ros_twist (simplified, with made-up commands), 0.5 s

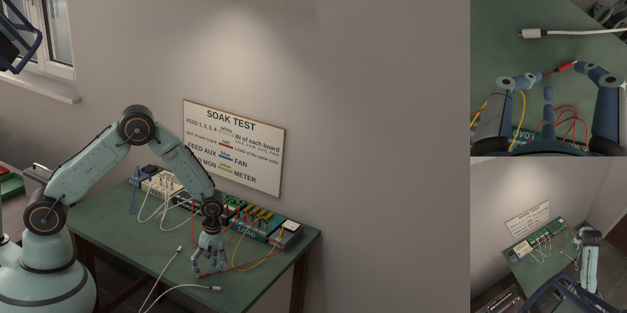R 329 -349 39, 1 -1 -100, 4 100 -1, 47, tips 0 -21 147, 47 27 147, -16 9 147. Base. Camera -738 -1161 1131, 74 51 -45, 58 -81 3

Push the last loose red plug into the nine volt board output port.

twist: {linear: {x: -0.005, y: 0.001, z: -0.032}, angular: {x: 0.00, y: 0.00, z: -0.02}}
gripper: {position: 0.047}
thumb: {thumb_x: 0.000, thumb_y: 0.000, thumb_z: 0.000}
index: {index_x: 0.000, index_y: 0.000, index_z: 0.000}
middle: {middle_x: 0.000, middle_y: 0.000, middle_z: 0.000}
cmd_vel: {linear: {x: 0.000, y: 0.000}, angular: {z: 0.000}}
